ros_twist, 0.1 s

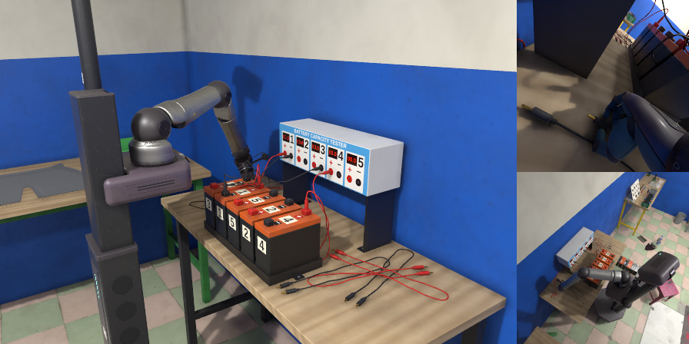R 540 195 816, 7 -1 -100, -18 -98 0, 11, tips 18 28 107, 18 66 108, 7 43 74, -10 41 66, -22 39 60. Base. Camera -305 -1214 1502, 49 81 -32, 85 -52 -2

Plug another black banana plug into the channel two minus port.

twist: {linear: {x: 0.000, y: 0.000, z: 0.000}, angular: {x: 0.00, y: 0.00, z: 0.00}}
gripper: {position: 0.007}
thumb: {thumb_x: -0.001, thumb_y: 0.052, thumb_z: -0.002}
index: {index_x: 0.000, index_y: -0.051, index_z: -0.001}
middle: {middle_x: 0.000, middle_y: 0.000, middle_z: 0.000}
ring: {ring_x: 0.000, ring_y: 0.000, ring_z: 0.000}
little: {little_x: 0.000, little_y: 0.000, little_z: 0.000}
cmd_vel: {linear: {x: 0.000, y: 0.000}, angular: {z: 0.00}}
